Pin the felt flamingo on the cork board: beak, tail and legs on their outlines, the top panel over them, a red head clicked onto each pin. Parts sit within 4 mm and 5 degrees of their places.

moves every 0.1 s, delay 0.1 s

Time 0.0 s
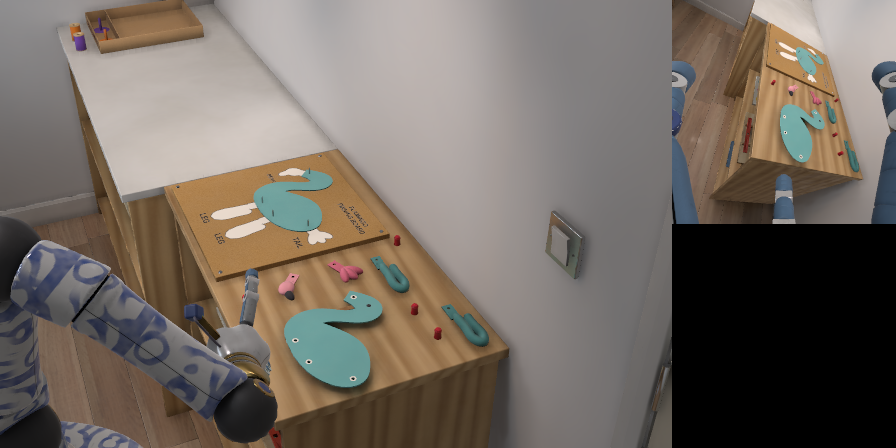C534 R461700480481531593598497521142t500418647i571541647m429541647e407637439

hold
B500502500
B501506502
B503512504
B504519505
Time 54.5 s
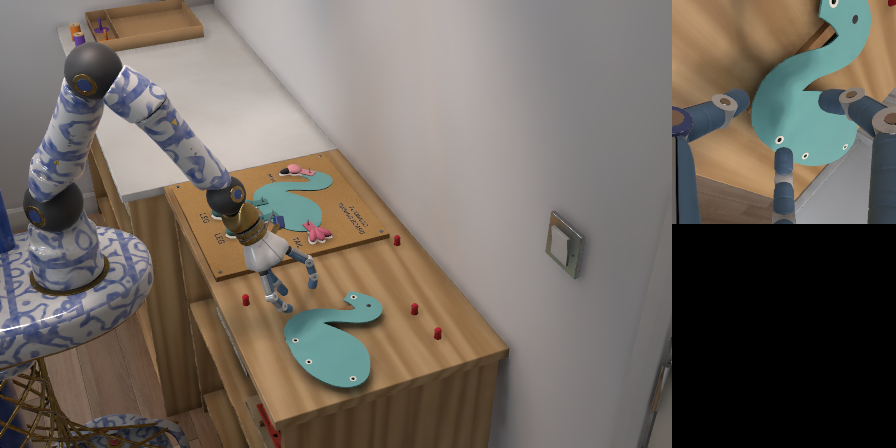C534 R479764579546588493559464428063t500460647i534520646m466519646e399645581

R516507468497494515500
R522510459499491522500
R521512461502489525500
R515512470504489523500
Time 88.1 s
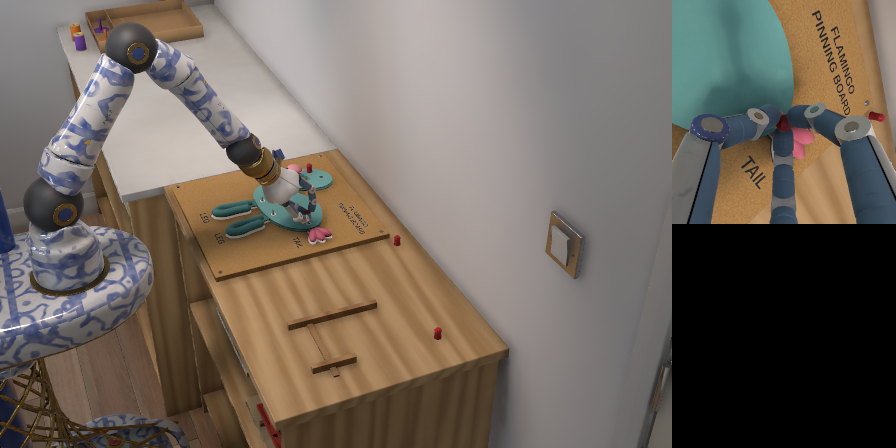C534 R483770663549582528578472444009t500488646i510506646m488506646e405653629

R500507499
R499507500
R500509500
R500511500
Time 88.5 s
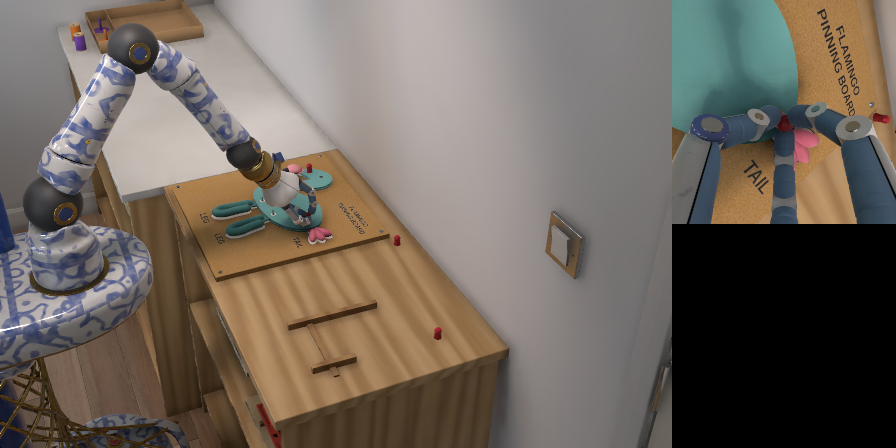C534 R482772663549582528578472444009t500488645i511506646m488507646e405655631

R500511500
R500511500500500501500
R501511499i484491492m513490492
hold
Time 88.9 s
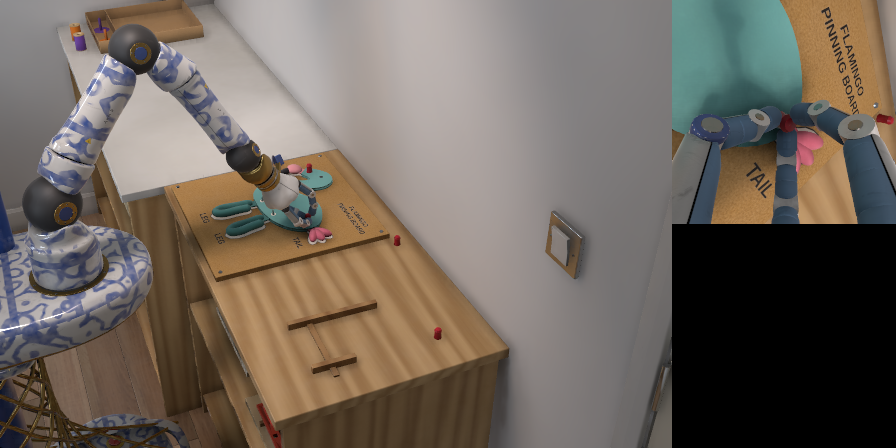C534 R482773663549582529578473444010t500489645i513507646m490509646e406656633

R501506500
R501503500
R501499500
R501498500
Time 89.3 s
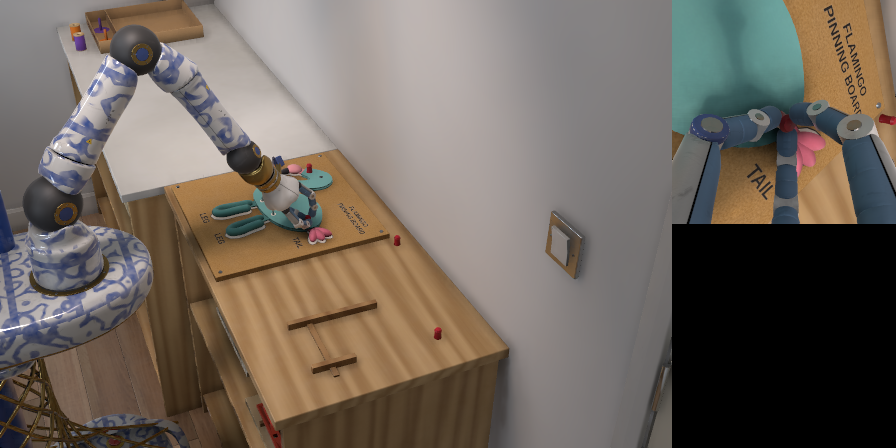C534 R482774663549582529578473444010t500489645i512506646m490509646e406656633

R500497500
R500497500
hold
hold
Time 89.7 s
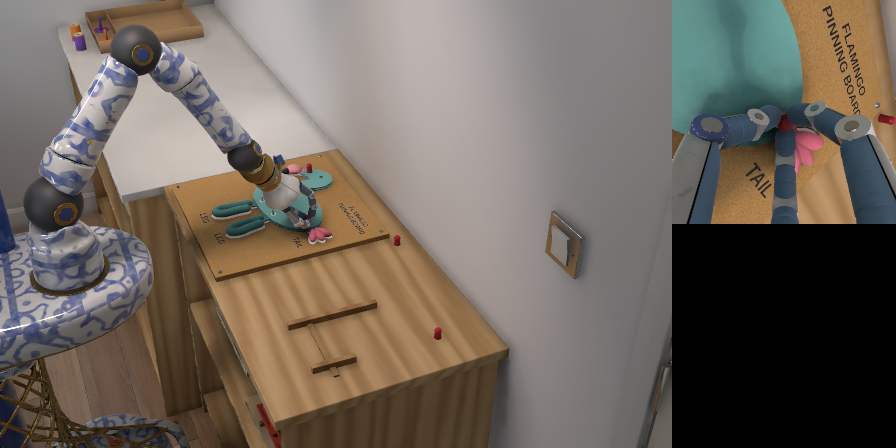C534 R483773663549583528578473444010t500488645i511505646m489508646e406656632

Ri486493492m515491491
hold
hold
hold
R500500500
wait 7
Rt499510495i487493492
R500499500t500505498i494497497m507496496
R500498500t500499500i500500501m500500501
Ri501500500m499500500
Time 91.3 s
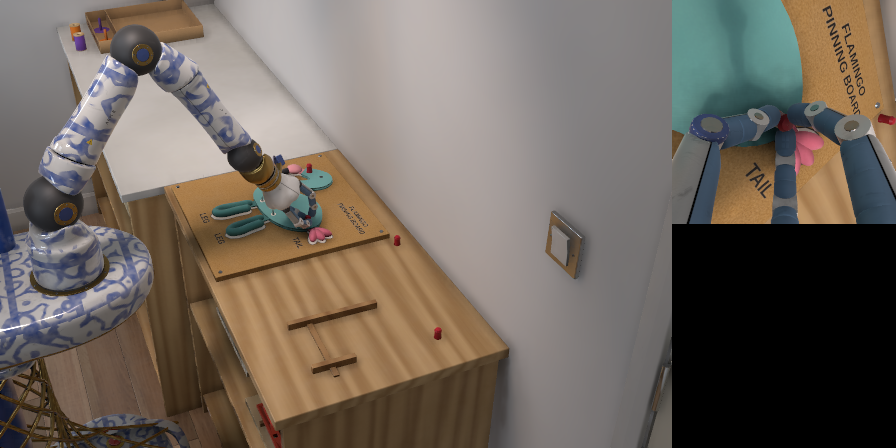C534 R483773663549583528578473444010t500488646i512506647m489508646e406656632

Rt500499500i501501500m499501500
R500499500t500498499i502501499m499501499
hold
hold
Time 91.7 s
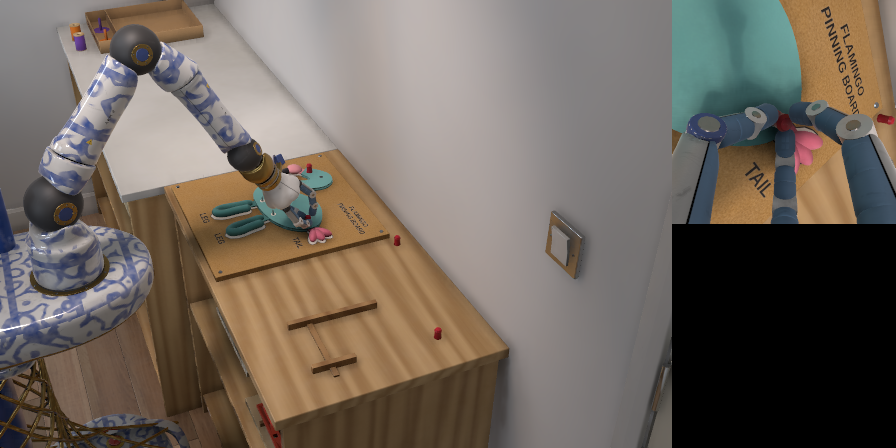C534 R483773663549582529578473444014t500485646i513506647m486509647e406655631

Rt500501500
R497503499498500504500t500500501i501501500m499500500
R496500499496500507500t500499501i501502500
R498495497494500508500m499499500
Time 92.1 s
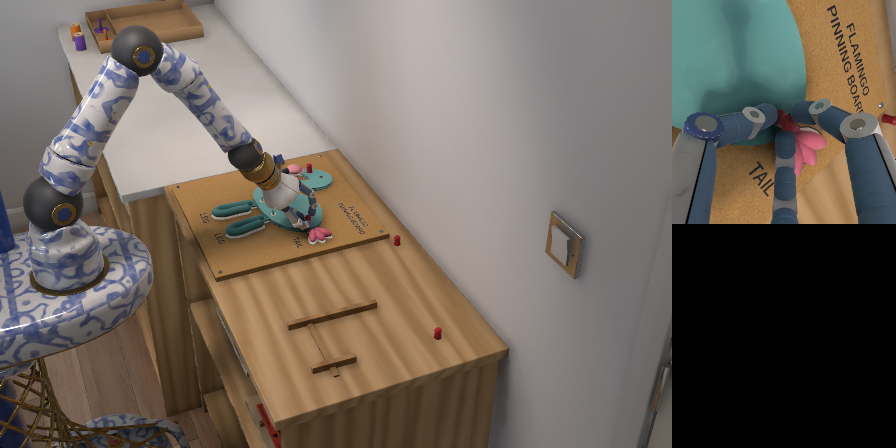C534 R482773663546585527579474445017t500485646i515508647m486510646e408655629

R499490497494500509500
R497491497493500512500
R494495498493500513500t500499500e521514468
R494503499496499509500e514512485
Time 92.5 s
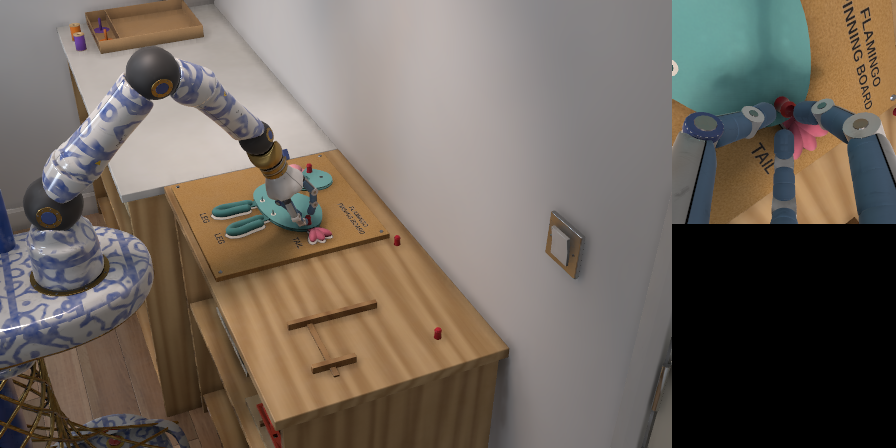C534 R481770661534592517582479447018t500484646i516509647m485509647e419657607

R497508500
R498510501
R500512501
Ri498498501
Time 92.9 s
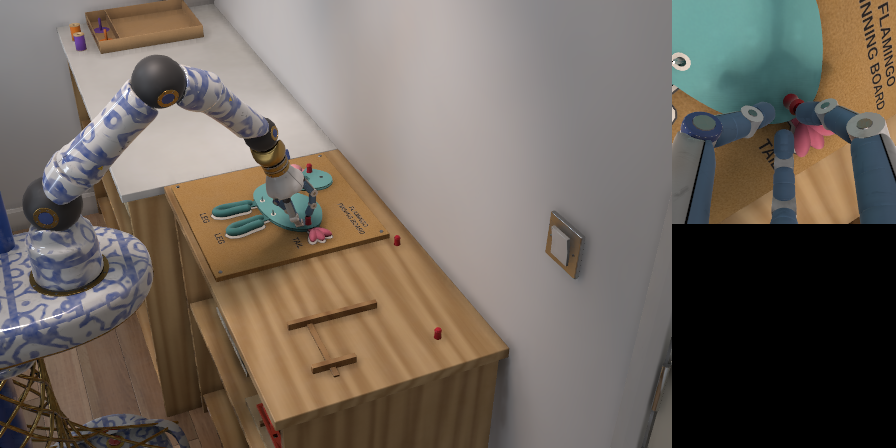C534 R480771661531594516583482448020t500483646i516511645m485509647e422659603

Ri499497502
Ri499497503
hold
Ri499497503
R499510500i499496503
R499505500
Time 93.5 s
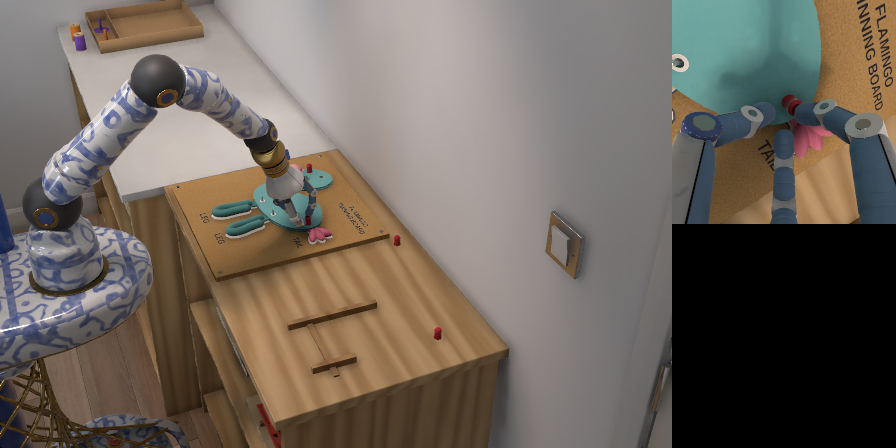C534 R480771661531594517583482447019t500483646i515510646m485509647e422659604

R499499500
R499494501
R500489500
R505484490499502500500i500500499
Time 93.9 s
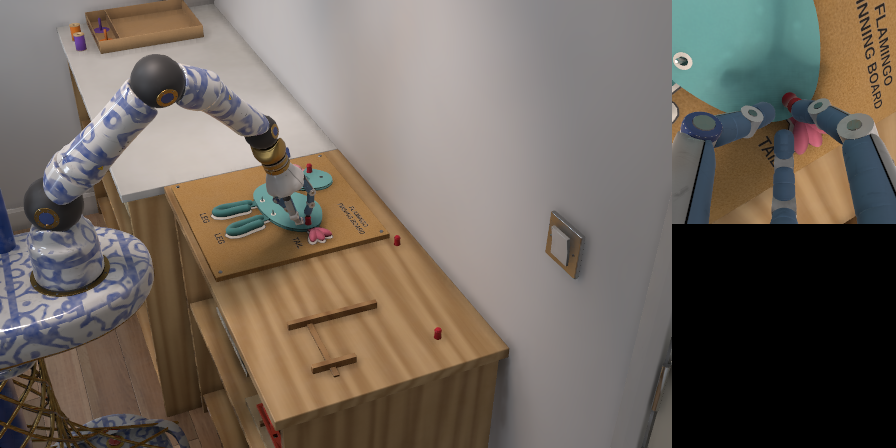C534 R480769661530594516583482448018t500483646i515507648m485509647e421659603

R513483479500503499500t500498500i501502498m499501500
R520487466500505497500t500496500i504504498m496502500
R526492456500507495500i504504499e496496480
R529495451501509494500
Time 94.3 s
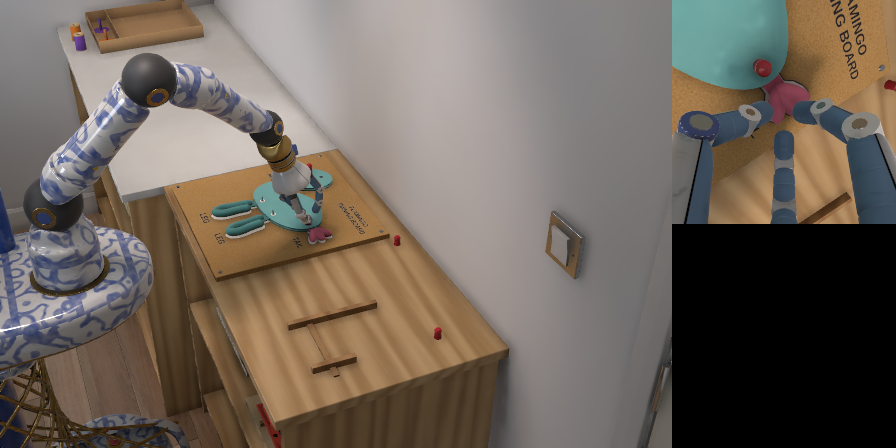C534 R486763650533593513580480443022t500480646i516509646m483510646e418656598

R530497450501510494500
R530499450501510494500
R530501450500510494500
R530502450500510494500
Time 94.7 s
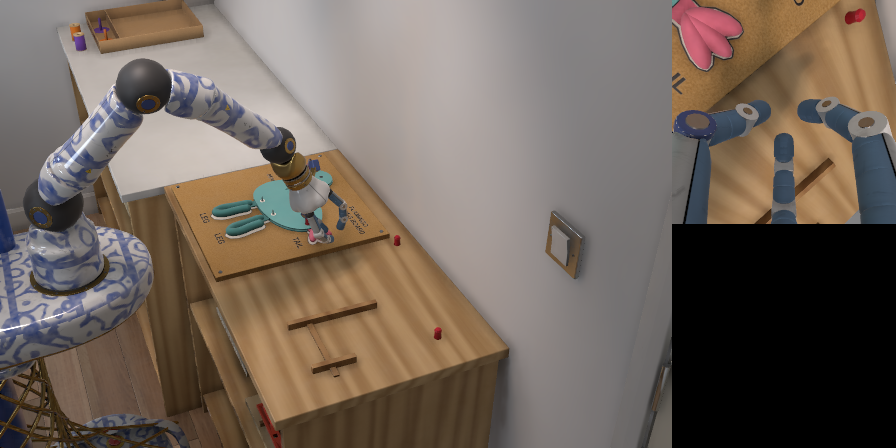C534 R499762630542590510569475432027t500479646i519511646m481511647e418656591

R531502451500510494500e506507488
R531503451500510494500e508509488
R531504451500510494500e509510490
R531505452500509493500e510512492
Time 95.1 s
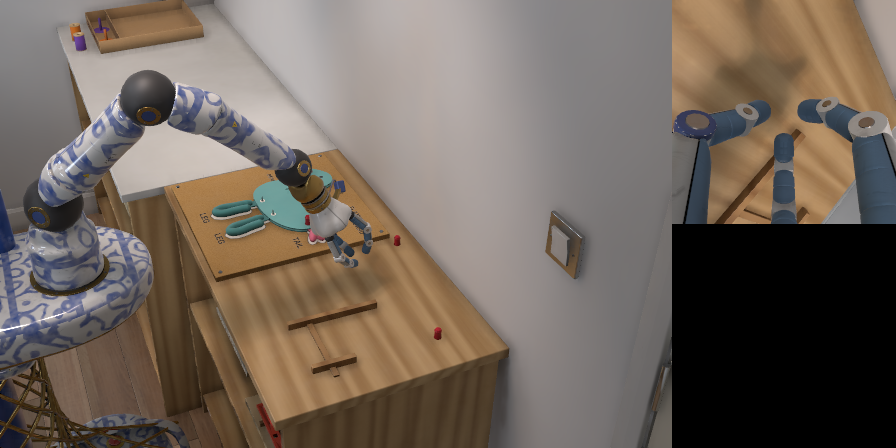C534 R512763609550587504557471423027t500479646i519511646m481511647e420659585

R532506452500509493500e512514492
R533507453500509493500e514517491
R533507454500510494500e515520491
R533509455500510494500e516523492
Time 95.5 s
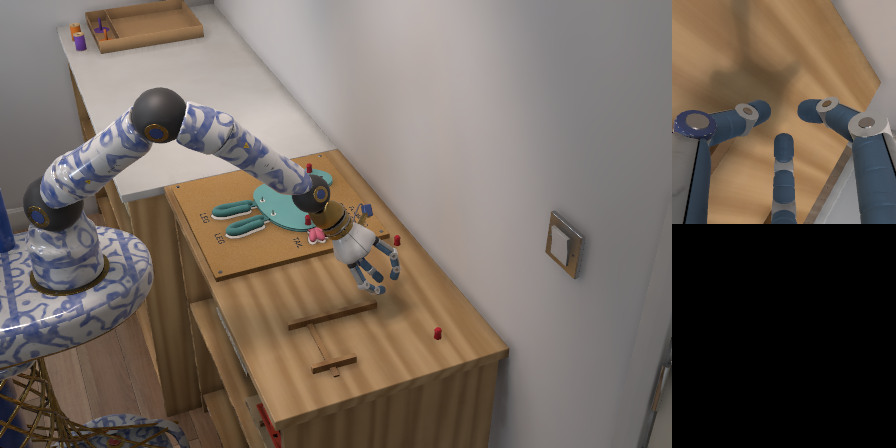C534 R526766590558582497544467416027t500479646i519511646m481511647e425665581

R533510459501509493500
R530511466501508493500
R525511474502507493500
R518508483502506494500
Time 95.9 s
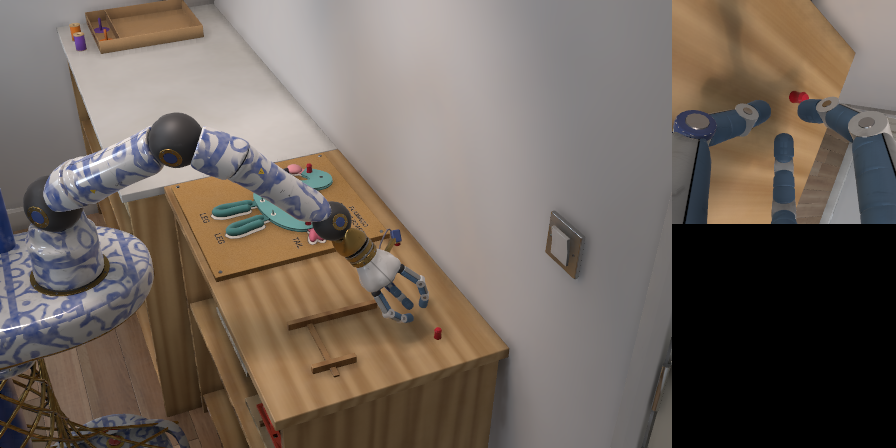C534 R539770573563577491530465411027t500479646i519511646m481511647e432675577

R511506491501504496500
R506503497
R502501500
hold
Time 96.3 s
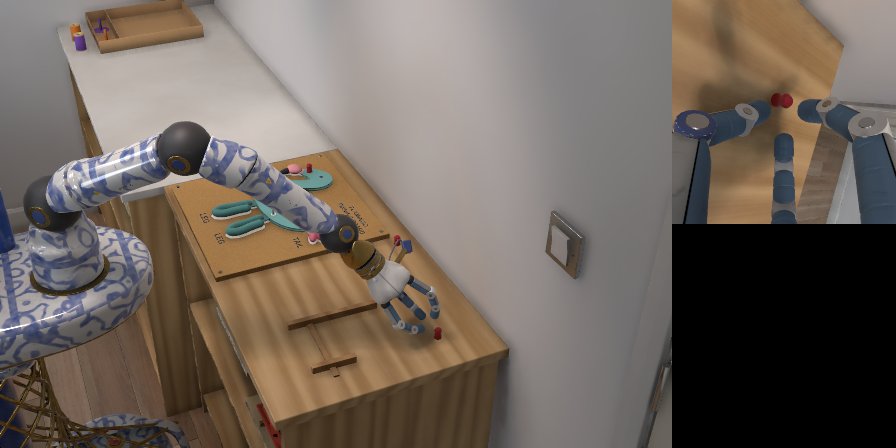C534 R543772570566574490524466409027t500479646i519511646m481511647e435680578

hold
R504504500
R509508498
R511511497
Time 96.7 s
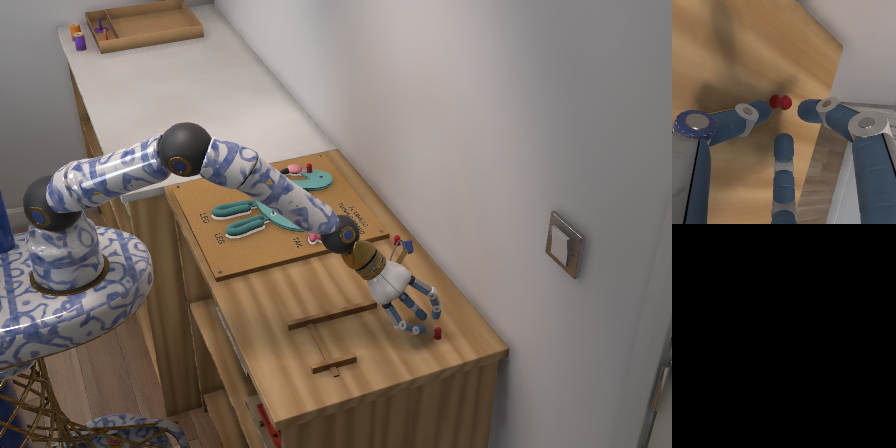C534 R544773570566574489524465409027t500479646i519511646m481511647e435680578

R510511498
R508510500
R507508499t500502500i498499500m502499500
R505505499t500504500i496498500m504498500
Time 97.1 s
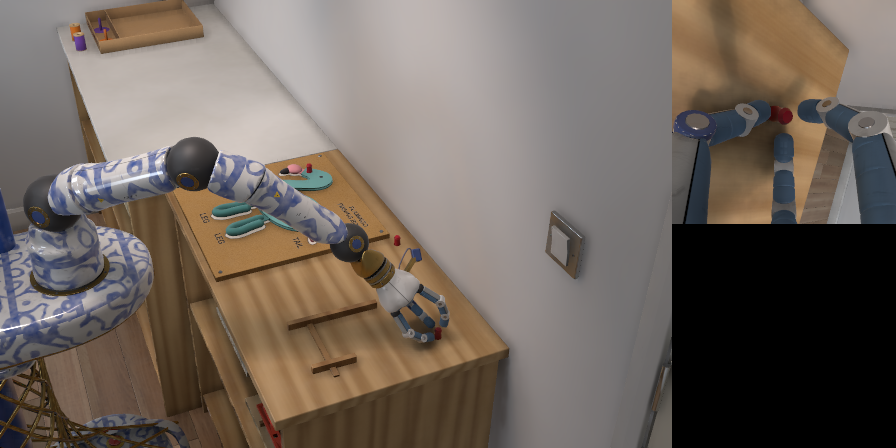C534 R548777569566574489524466409027t500479646i519511646m481511647e438687576

R503503499
R502501500t500504500i496498500m504498500
Rt500504500i496498500m504497500
Ri496498500m504497500
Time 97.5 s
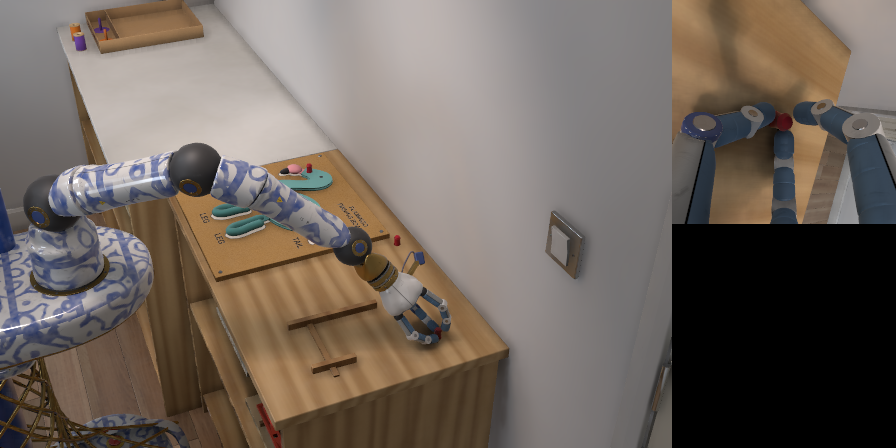C534 R550779568566574489524465409017t500484646i515509646m485509647e439690576

Rt500504500i496497500m505497500
Rt500500501i500499500m501500500
Rt500503498i496497497m505497497
Rt500506497i491495495m509495495
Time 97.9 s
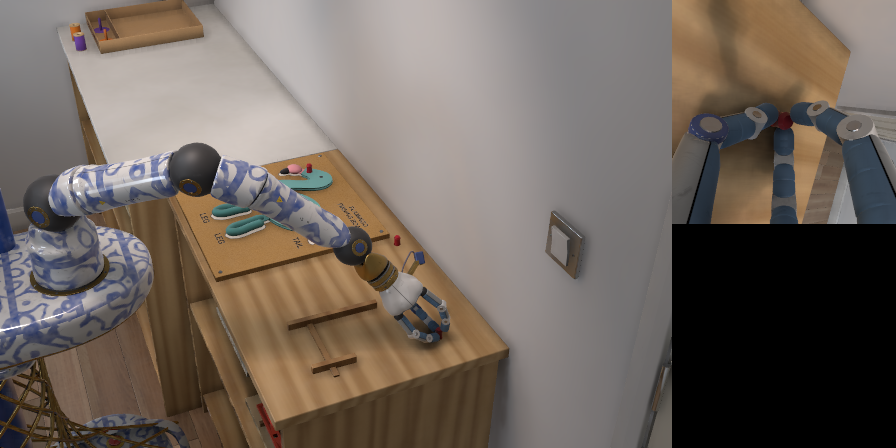C534 R550778568566574489524465409013t500485647i513507647m488507647e439689576

Rt500508495i488494493m511493493
Ri490495495m510494494
hold
Rt500507497
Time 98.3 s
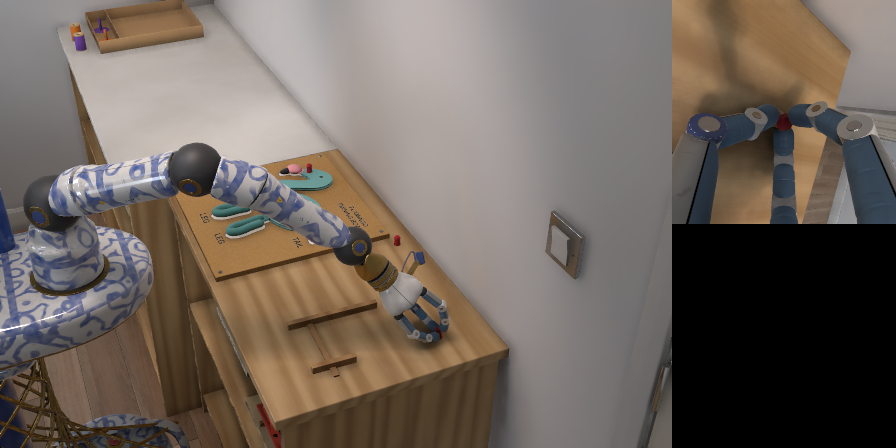C534 R550779568566574489524465409010t500486645i511506646m489506646e439689576

hold
hold
R500496500
R500491501
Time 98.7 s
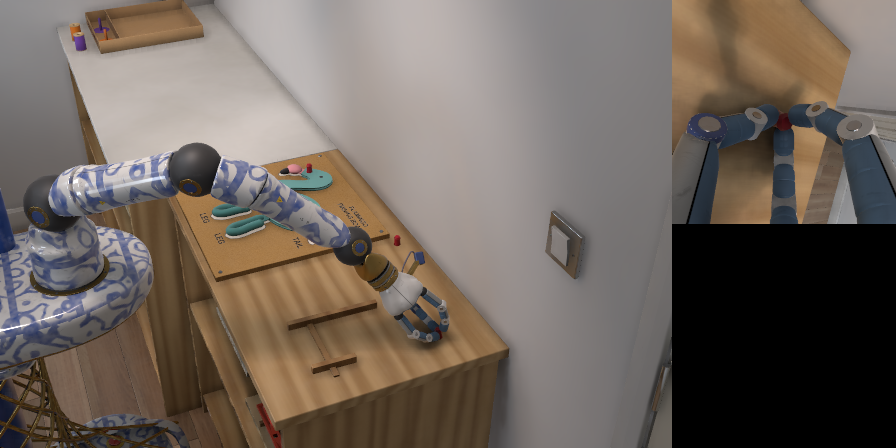C534 R550778568566574489524465409010t500486646i511506646m489506646e439689576

R498483503
R494477507500499500500
R485477518499496501500
R475481530498494501500e485466513
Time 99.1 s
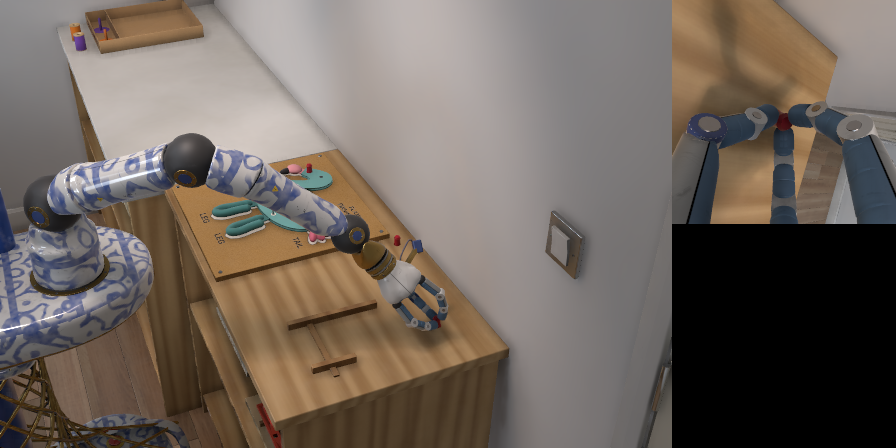C534 R548771571567574490525465410010t500486646i511506646m489506646e437685576

R468486541498492501500e483463523
R464489547498490502500e482463533
R461491550498490502500e481466540
R460493551499490502500e480470544
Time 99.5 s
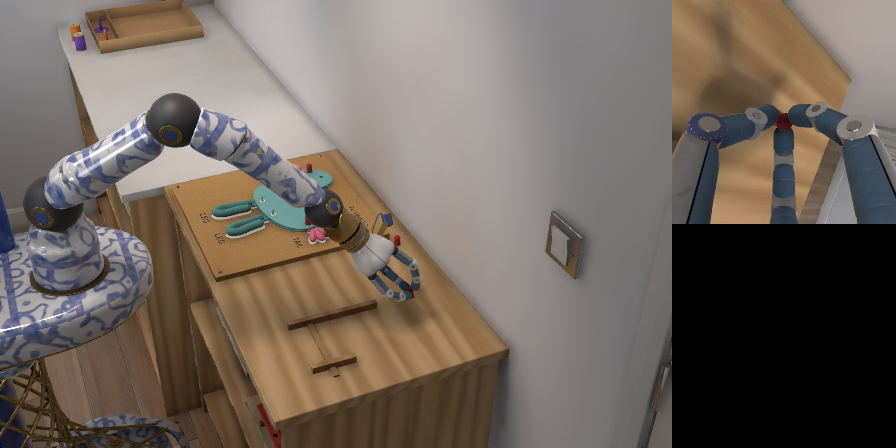C534 R534765588566575496537463415010t500486646i511506646m489506646e430670586

R460495551499489502500m509493494
R461496551499489502500
R460498551499490502500
R460498551499490502500
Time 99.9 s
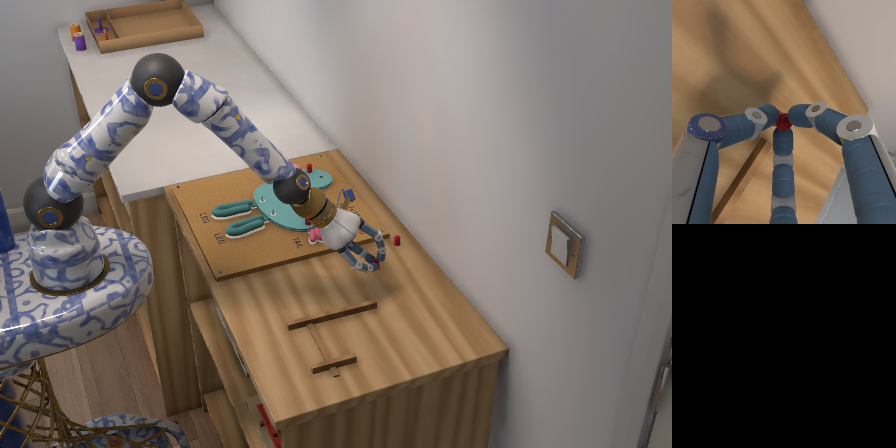C534 R518763609565576505550463422010t500486646i511506646m488506646e421659604

R460499551500489501500e475488535
R461499551500489501500e475489530
R461500551500489502500e475490525
R461500550500489502500
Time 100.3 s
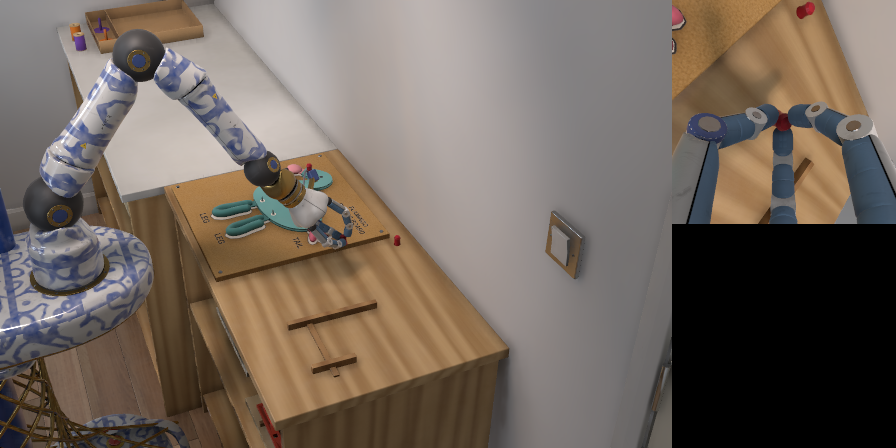C534 R501762630563577514561463430010t500486646i511506646m488506646e411653619

R461501550501488502500
R461501550501488502500
R461502550501488502500
R461503550501489502500
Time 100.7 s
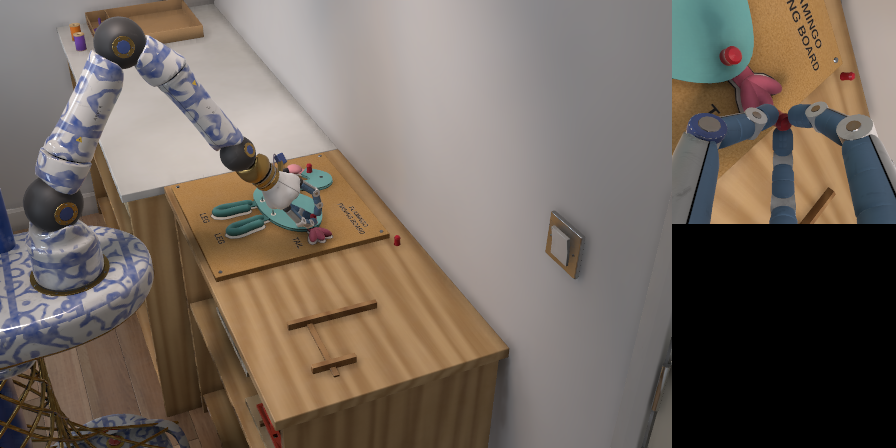C534 R484763651557578525573465441010t500486646i511506646m488506646e401650627

R461504549501489502500
R462504549502488502500e484499513
R463505548501488502500e486501513
R465506546501488502500e489502513
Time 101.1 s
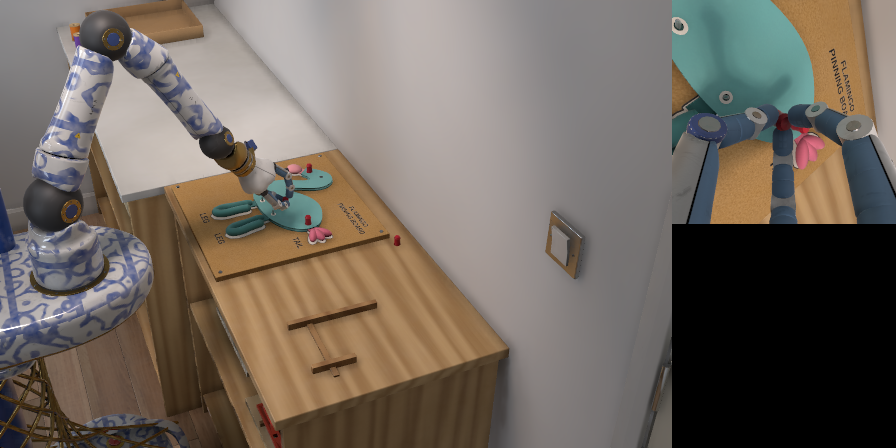C534 R468764671551579535582468453010t500486646i511506646m488506646e393649633

R470507540500489502500t500508496i492496496e492503512
R476507531499490501500
R484507520499493500500
R490505512500495500500
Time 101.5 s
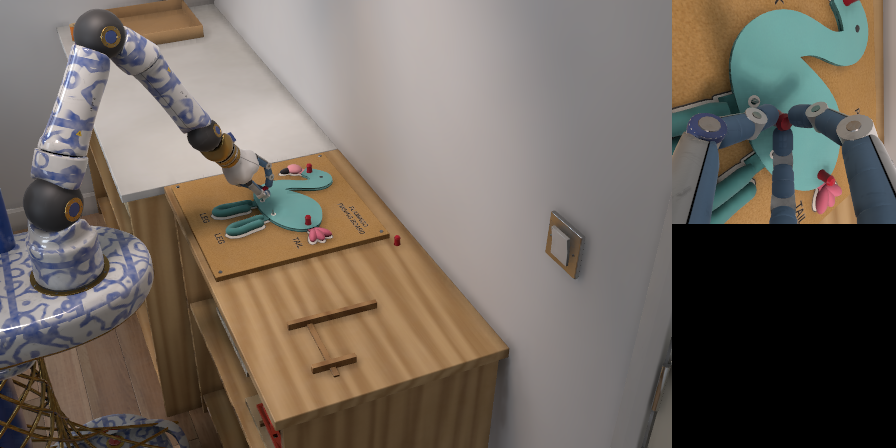C534 R456767686544580541589469466010t500486646i511506646m488506646e388650638

R496502505
hold
R500500500
hold
Rt500510495i491494495m511493493
R499502501498500502500t500511494i489493494m513492492
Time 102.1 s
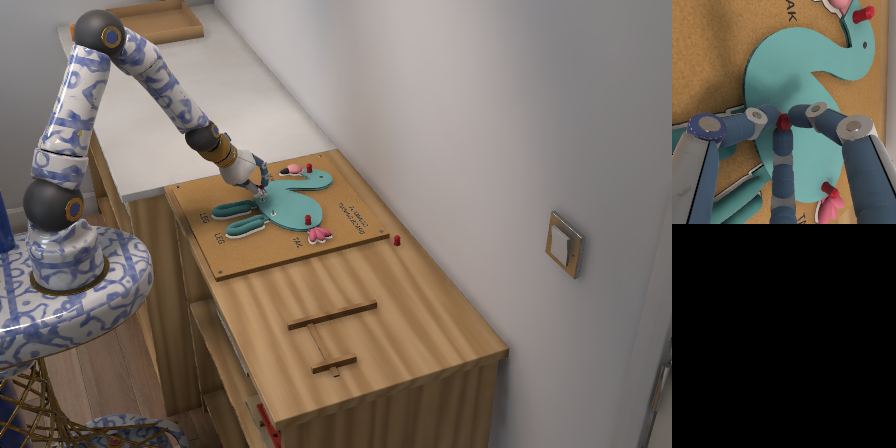C534 R454768689542580543590469469010t500486646i511506646m488506646e388651640

R500503501497500504500
R501504500m513492492
R501505499
R499507500
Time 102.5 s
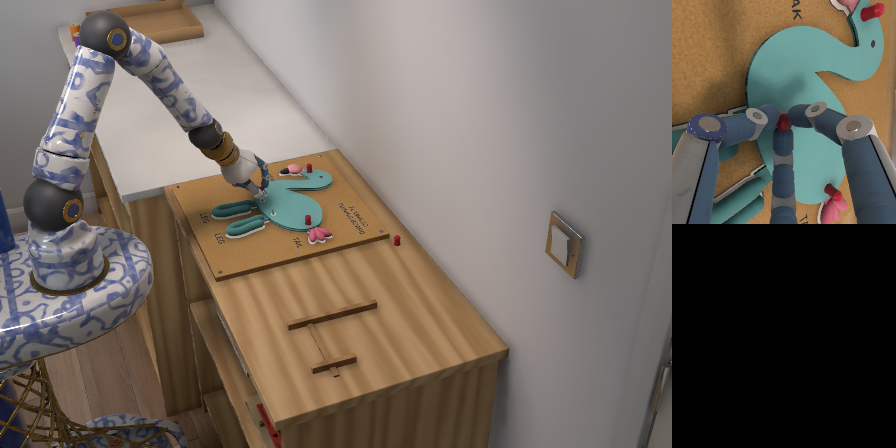C534 R454769689540582540591471470010t500487645i511506646m489506646e391651638

R500507500
R500507500
R500508500
R500509500
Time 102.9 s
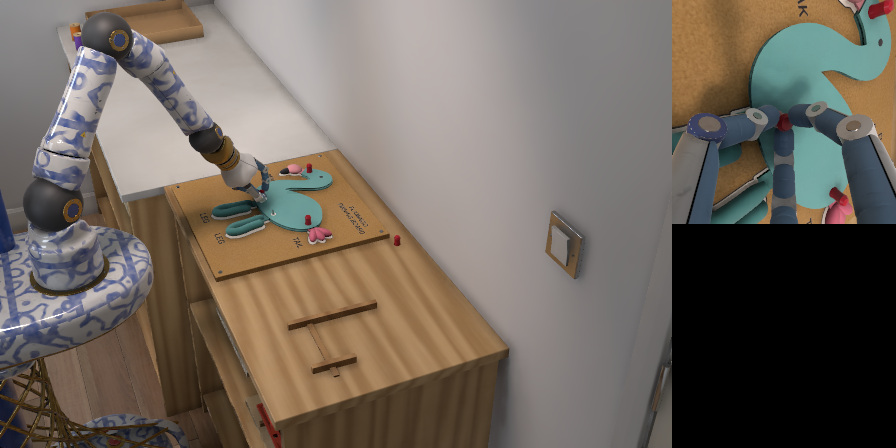C534 R454772689540582541591471470010t500487645i511506646m489506646e392652640

R500510500i487492493m512490493
R500510500
R500508500
hold
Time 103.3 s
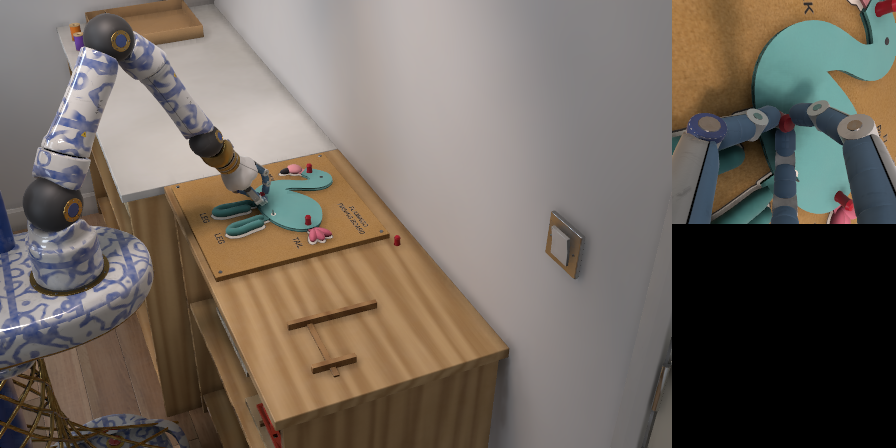C534 R454774689540582541591471469010t500488644i512507646m490507646e392654642

Rt500508497i485492492m513491492
R501503501
R501500501
R501499501
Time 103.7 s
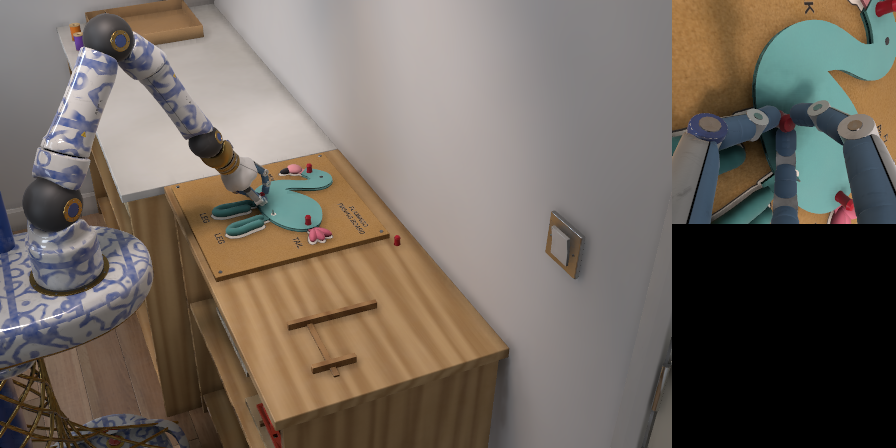C534 R454774689540582541591471469010t500488645i512507646m490508646e392654642

R500498501
R500498501t500510495i487493492
hold
hold
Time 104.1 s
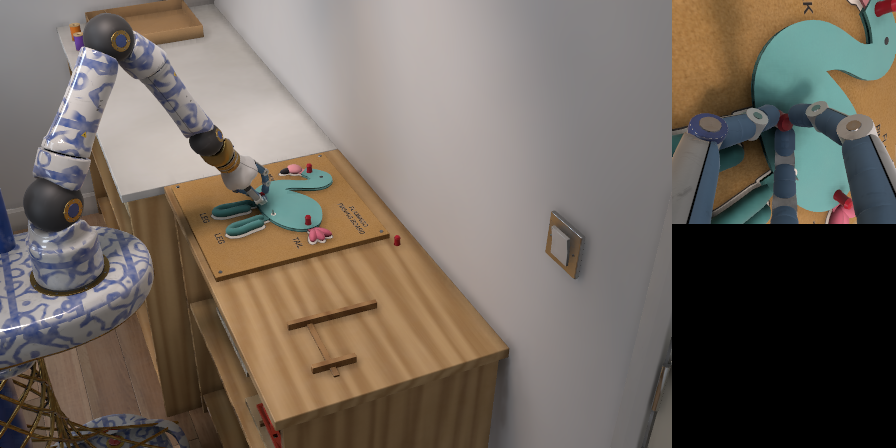C534 R454773689540583540591471470010t500487645i512506646m489507646e392653641

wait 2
Rt500505498i494496497m507496497
Rt500499500i499500500m501500500
Ri501500500m499500500
Rt500498500i501501500m499501500
Ri501501499m500500499
Rm500500499
R498500499498500503500i501500500
R497497498494500507500m501500499
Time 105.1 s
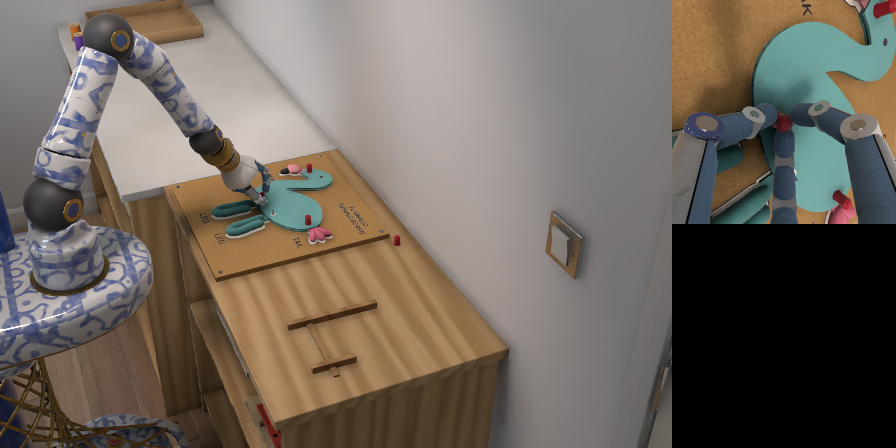C534 R454773689539583540591471470015t500485646i513508645m486509646e392653641

R498493497491500509500
R499490495489500510500
R496492494488500511500
R495498495492500509500m499500500
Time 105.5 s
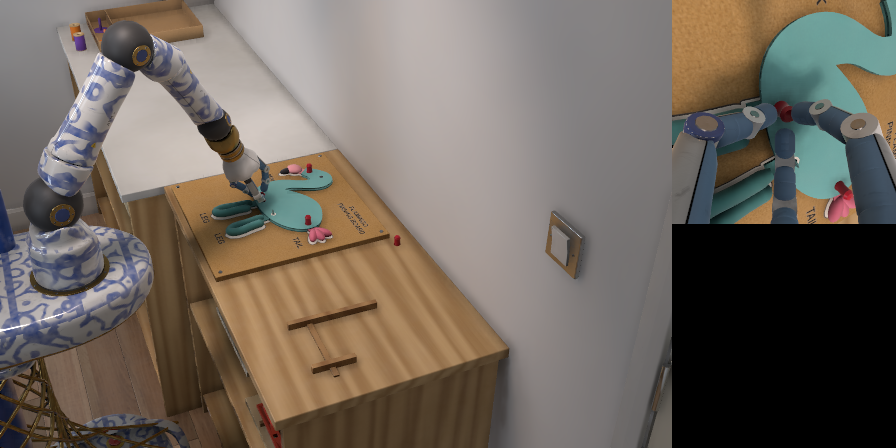C534 R453771687529591528594478473015t500485646i514508646m487509646e404652627

R496506499497500505500t500499500i501501500
R498509500t500498501m498500501
R499512500
Ri501500502
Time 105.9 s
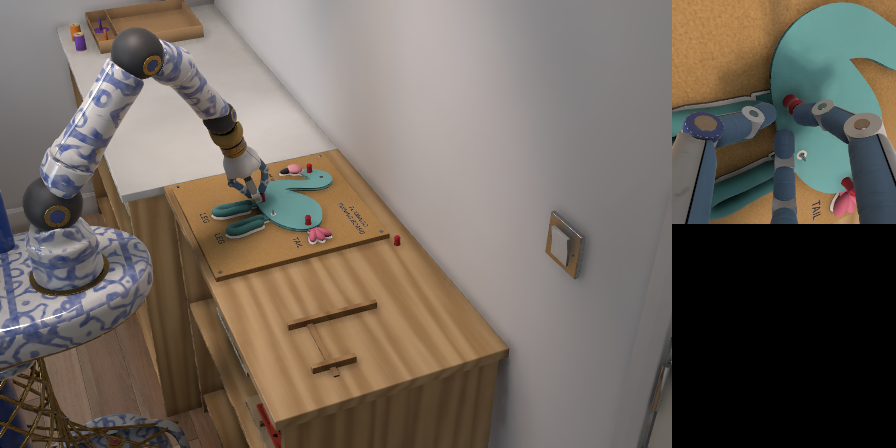C534 R452771686524594524595482474018t500483646i515509645m486509646e410653622

R500511500
hold
Ri501499504
hold
Ri501499505
R499508500
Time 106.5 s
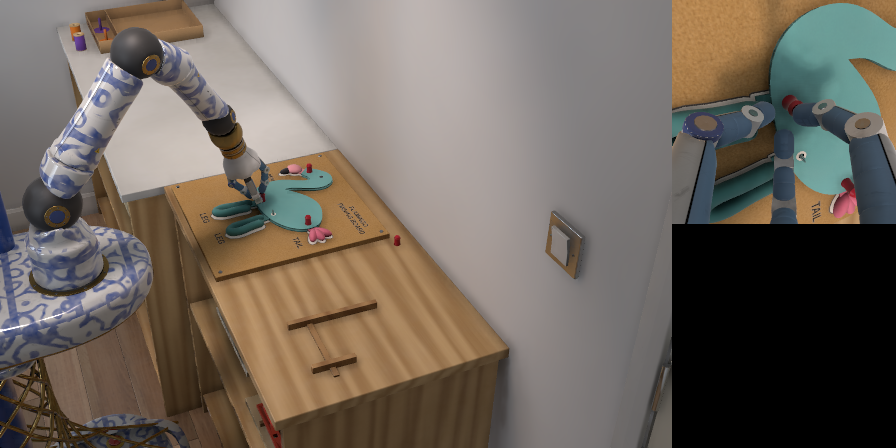C534 R452771686525594525595482474018t500483647i515509644m485509647e409653622

R499502500
R500496500i502500504
R500492501
R504487498i501500500
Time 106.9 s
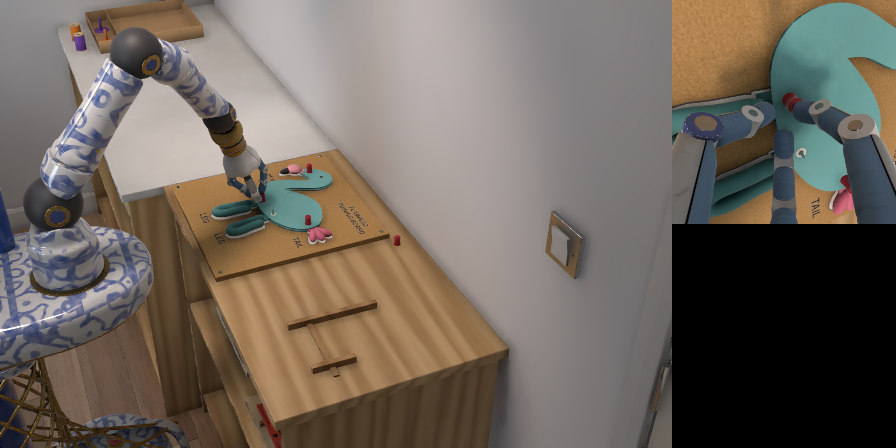C534 R452770686524594524595482474019t500483647i516509649m485509647e409653621

R513483491501500498500i499500498
R525484482503501496500t500497500i501501498m497501500
R537488474504502495500t500496500i503502498m496502500
R545494469505503494500
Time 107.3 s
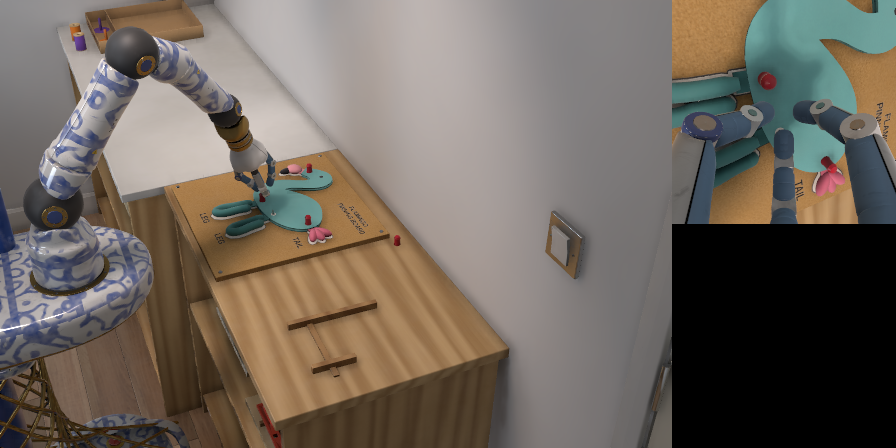C534 R459763681527593526594480472021t500481647i516509647m484509647e408651616

R549498467505504494500
R549500467505504494500i501501500
R550502468504504494500e519511478
R551504468504504493500
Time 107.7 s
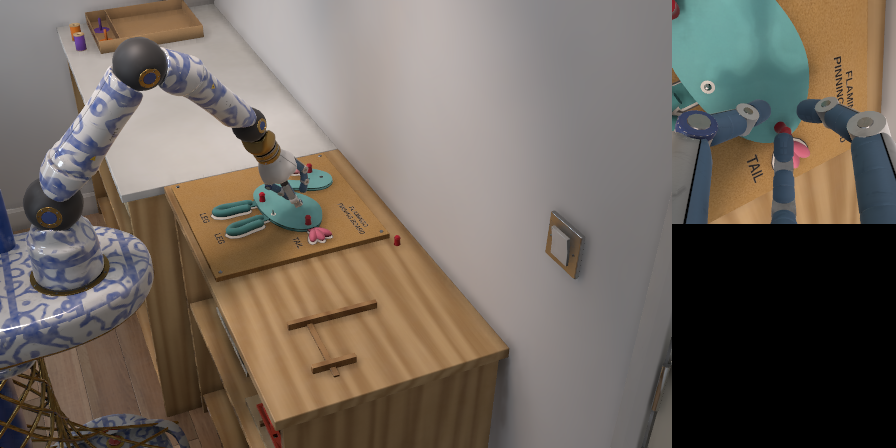C534 R480762668536588530591475466026t500479647i518510646m481510647e413652607

R551505469504504493500
R550506470504504493500
R551507471504504493500
R551509472504504493500
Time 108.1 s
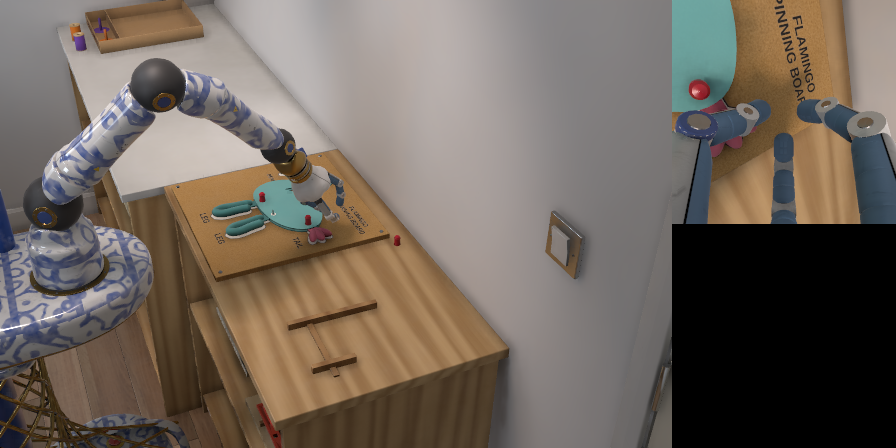C534 R501764656545583533586469459026t500479647i518510646m481510647e422659599

R550511475504503493500
R547512479505503493500
R539513485505503495500
R530512492505503496500
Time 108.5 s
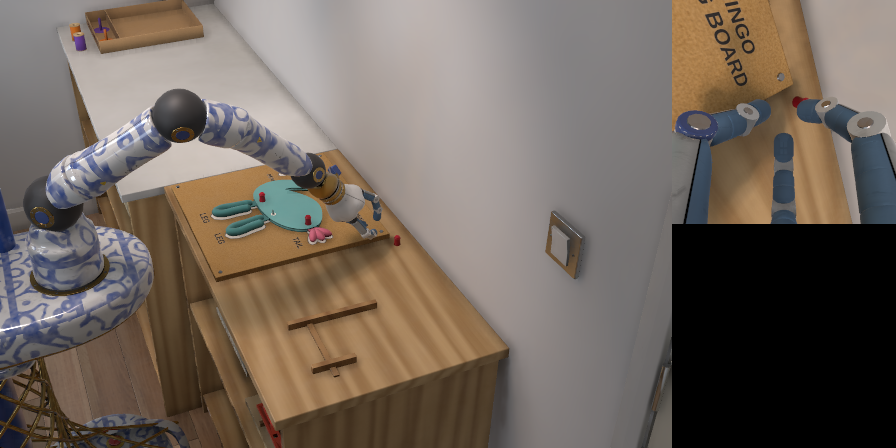C534 R522769646554576536581465453026t500479647i518510646m481510647e431670591

R520509497503502498500
R511505500502501500500
R504502500
hold
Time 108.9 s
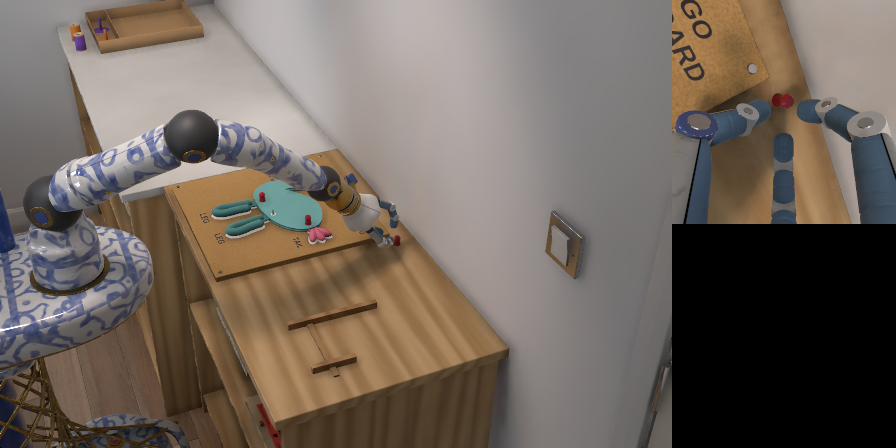C534 R529772645556574538580466450026t500479647i518510646m481510647e437679588

hold
R500500501
hold
R501501501
R505505503
